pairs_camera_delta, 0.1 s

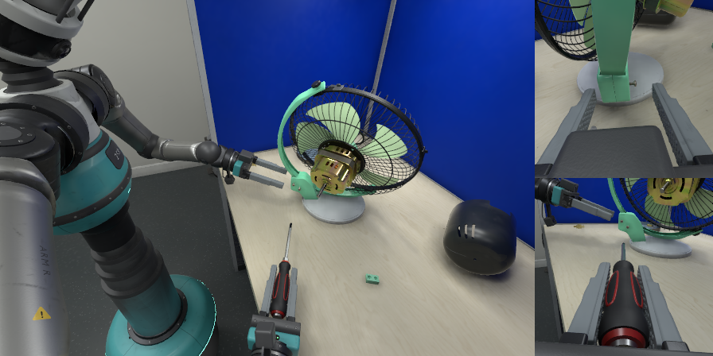R 33 194 499, 18 -56 81, 98 9 -16, 30. L 41 -2 728, 95 32 -1, -20 57 -80, 62. Camera 507, -3 -81 -58

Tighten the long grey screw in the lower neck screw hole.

R: position x=+0 y=+0 z=+0 rotation rx=+0.1 ry=+0.0 rz=+0.0 grip=-30 | L: position x=+11 y=-2 z=+11 rotation rx=+0.6 ry=-2.2 rz=+0.6
